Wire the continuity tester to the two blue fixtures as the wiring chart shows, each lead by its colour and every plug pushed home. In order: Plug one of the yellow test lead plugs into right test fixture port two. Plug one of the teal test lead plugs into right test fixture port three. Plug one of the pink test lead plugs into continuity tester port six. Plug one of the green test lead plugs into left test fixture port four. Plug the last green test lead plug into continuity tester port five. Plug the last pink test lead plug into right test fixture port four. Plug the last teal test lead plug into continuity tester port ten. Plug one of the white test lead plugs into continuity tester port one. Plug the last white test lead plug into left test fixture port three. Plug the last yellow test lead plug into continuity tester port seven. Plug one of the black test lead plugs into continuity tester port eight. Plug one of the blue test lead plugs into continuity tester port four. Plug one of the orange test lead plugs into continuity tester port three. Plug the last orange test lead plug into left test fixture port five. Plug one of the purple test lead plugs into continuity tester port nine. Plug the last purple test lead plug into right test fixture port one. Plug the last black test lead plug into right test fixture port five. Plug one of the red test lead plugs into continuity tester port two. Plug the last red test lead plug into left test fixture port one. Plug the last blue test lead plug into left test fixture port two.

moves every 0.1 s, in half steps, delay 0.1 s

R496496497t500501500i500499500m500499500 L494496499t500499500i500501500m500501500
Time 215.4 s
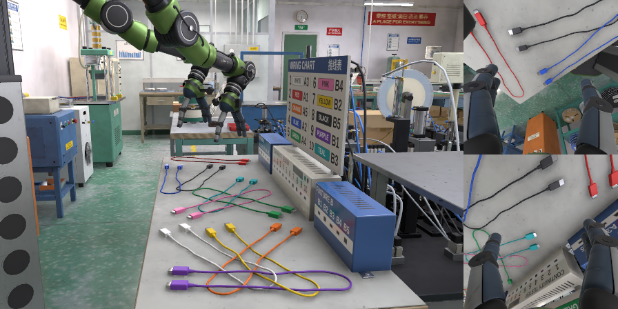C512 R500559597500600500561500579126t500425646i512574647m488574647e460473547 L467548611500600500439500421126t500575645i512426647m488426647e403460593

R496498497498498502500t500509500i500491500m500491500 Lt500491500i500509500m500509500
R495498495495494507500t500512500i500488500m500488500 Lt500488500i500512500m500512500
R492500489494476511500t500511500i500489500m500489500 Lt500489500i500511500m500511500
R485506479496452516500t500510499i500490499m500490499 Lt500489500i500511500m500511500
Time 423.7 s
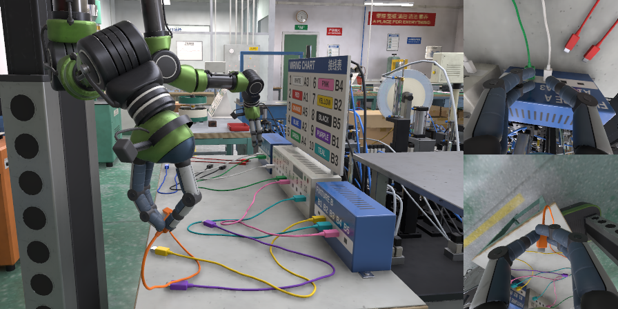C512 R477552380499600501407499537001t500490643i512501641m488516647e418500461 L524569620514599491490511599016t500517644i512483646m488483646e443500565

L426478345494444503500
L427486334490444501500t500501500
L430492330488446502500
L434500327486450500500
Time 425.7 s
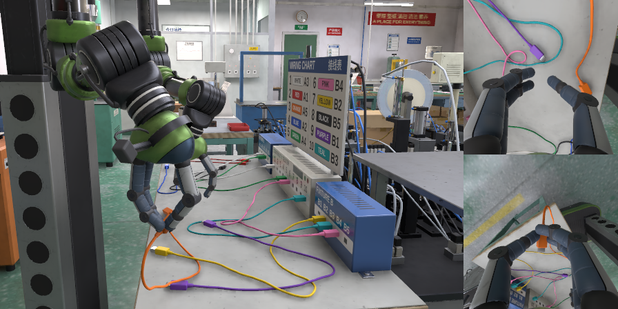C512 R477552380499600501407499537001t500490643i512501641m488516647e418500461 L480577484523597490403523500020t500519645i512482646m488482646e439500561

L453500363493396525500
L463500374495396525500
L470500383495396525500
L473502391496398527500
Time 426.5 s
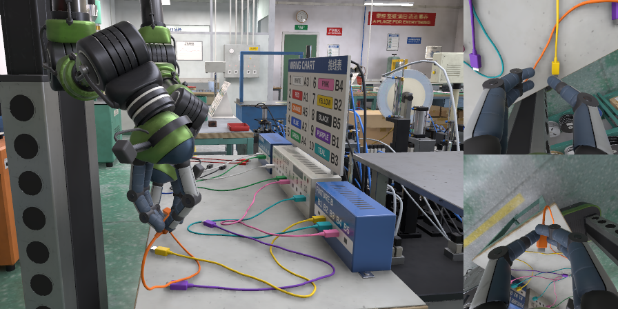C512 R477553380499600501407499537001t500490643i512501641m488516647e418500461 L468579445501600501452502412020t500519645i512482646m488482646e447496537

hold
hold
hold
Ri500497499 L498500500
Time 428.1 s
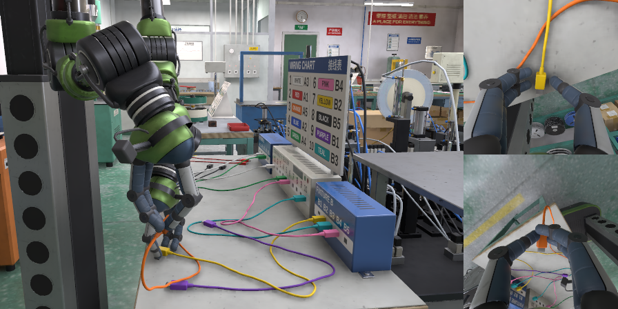C512 R477552380499600501407499537001t500490643i512501642m488516647e418500461 L466591440500600500462500408026t500522645i512479646m488479646e449493528

hold
L499500504500502500500t500497500i500503500m500503500
Lt500496500i500504500m500504500
L497500505
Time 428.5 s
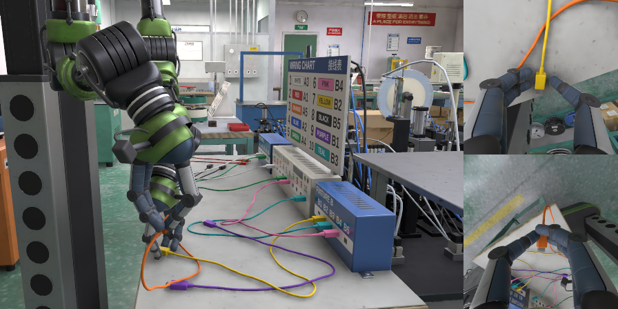C512 R477553380499600501407499537001t500490643i512501642m488516647e418500461 L466591440500600500461499408024t500521645i512480646m488480646e449493527

Lt500496500i500504500m500504500
Lt500496500i500504500m500504500
Lt500496500m500504500
Lt500496500i500504500m500504500
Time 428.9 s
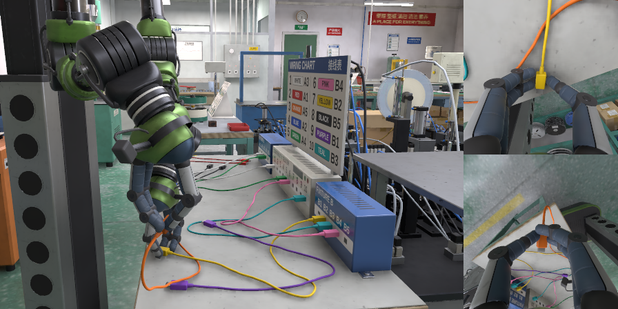C512 R477552380499600501407499537001t500490643i512501642m488516647e418500461 L466591440500600500461499408015t500517645i512484646m488484646e449493528

Lt500501500i500504500m500504500
L499494504t500496498i500503499m500503499
L501484504t500484493i500511495m500511495
L504462501500502500500t500474486i500518491m500519491
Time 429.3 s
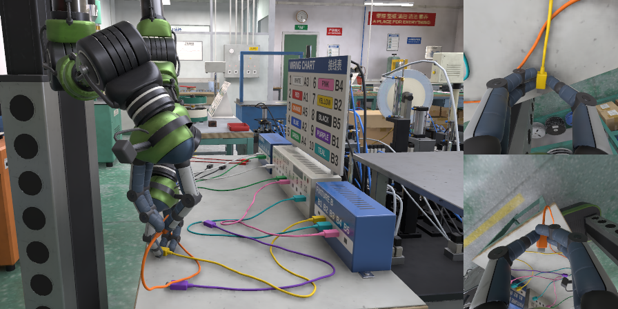C512 R477553380499600501407499537001t500490643i512501642m488516647e418500461 L466591440500600500461500408011t500515645i512487646m488487646e449493529

L508436503498504502500t500472485i500521490m500521490
L518408512498512500500m500522490
L525388521500524498500t500475487
L535384536501548492500
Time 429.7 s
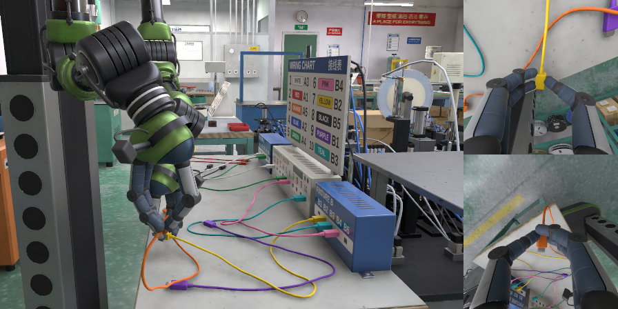C512 R477552380499600501407499537001t500490643i512501642m488516647e418500461 L467581441499600499458499409009t500513644i512487646m488487646e448495533

L541392547500572488500
L548408558498588486500
L552426568498596484500
L557442579498598482500
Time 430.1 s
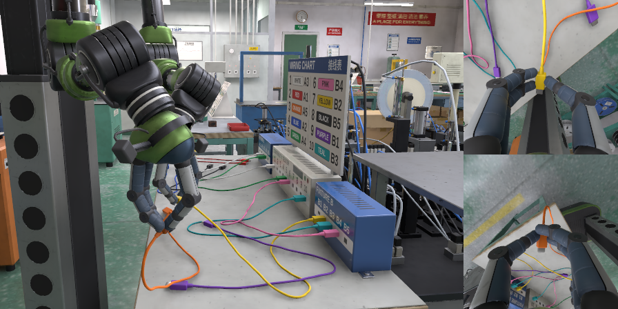C512 R477552380499600501407499537001t500490643i512501642m488516647e418500461 L474564448505600497427502431009t500513644i512487646m488487646e448497539

L565454590499600480500
L575470603499600476500
L582482612498598474500
L586498615498596470500
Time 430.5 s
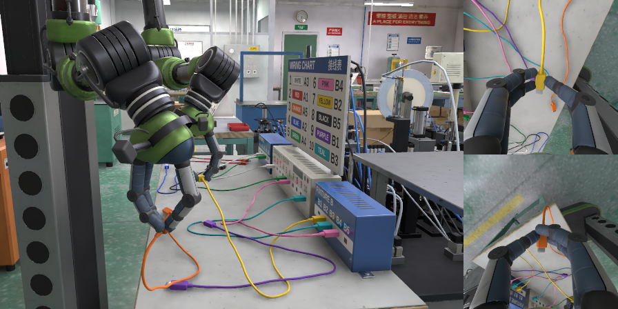C512 R477552380499600501407499537001t500490643i512501642m488516647e418500461 L486557462514598490403512478009t500513644i512487646m488487646e449498544

L584512614498594468500
L582522612500594468500
L580524610502592467500
L576522613508592469500
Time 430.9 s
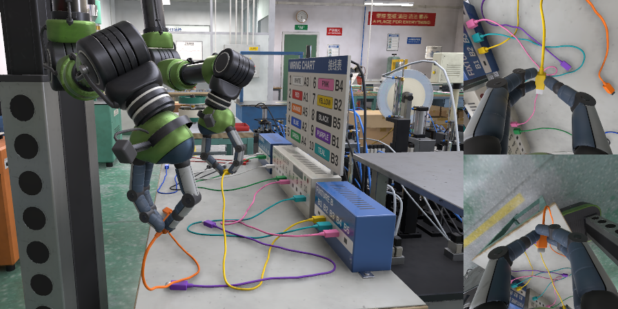C512 R477552380499600501407499537001t500490643i512501642m488516647e418500461 L500559479523595478408529528009t500513644i512487646m488487646e447499551

L573518619514594472500
L569516620523594479500
L569516618532594486500
L567522608538594497500
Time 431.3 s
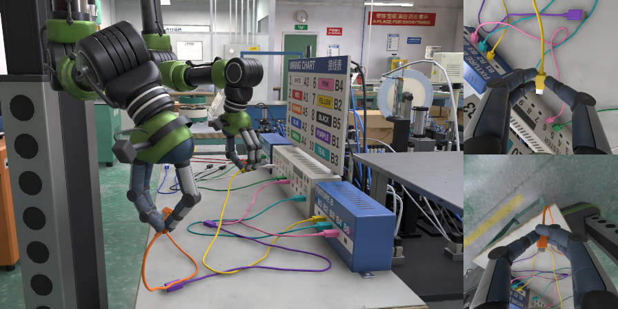C512 R477552380499600501407499537001t500490643i512501642m488516647e418500461 L512562497524593472439537570009t500513644i512487646m488487646e444500557

L568530598541592506500i500522489m500522489
L563546592541582517500
L558558587535570521500
L548564572525550519500
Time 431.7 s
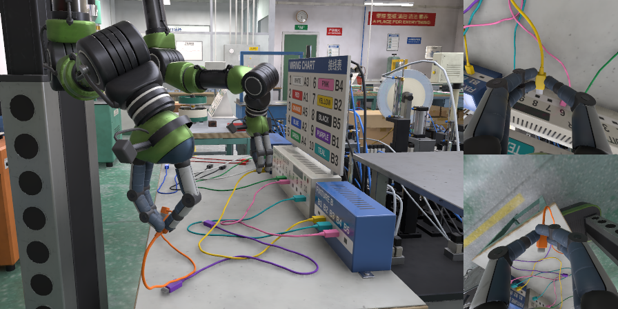C512 R477552380499600501407499537001t500490643i512501642m488516647e418500461 L523569514507599485483516597009t500513644i512487646m488487646e452499553

L538560555
L523544535
L511524521504506499500
hold
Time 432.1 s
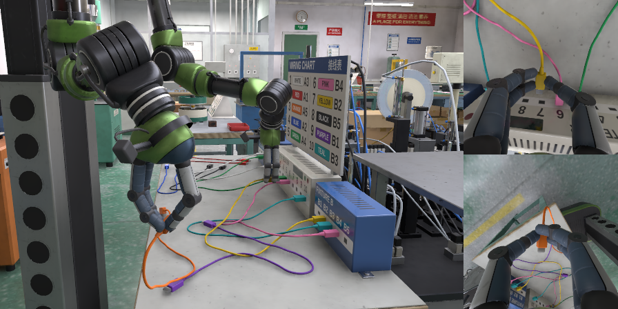C512 R477552380499600501407499537001t500490643i512501642m488516647e418500461 L528576521500599490494510599009t500513644i512487646m488487646e457498551

hold
hold
hold
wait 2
L500500502500498500500
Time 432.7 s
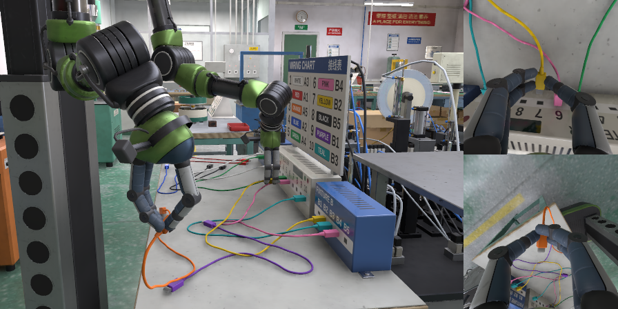C512 R477552380499600501407499537001t500490643i512501642m488516647e418500461 L528577521501600491495509599009t500513644i512487646m488487646e457498551

L510506501500496500500t500476488
L520512501502494500500
L529516502502492500500
L531516504502492502500
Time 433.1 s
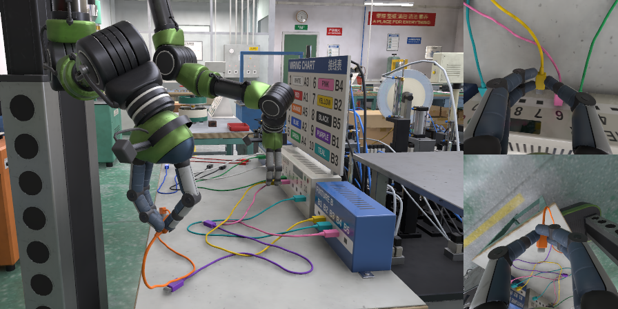C512 R477552380499600501407499537001t500490643i512501642m488516647e418500461 L530578521501600491493509599009t500513644i512487646m488487646e459497550

L529514504502494502500
L527508504
L523504505
L519500505
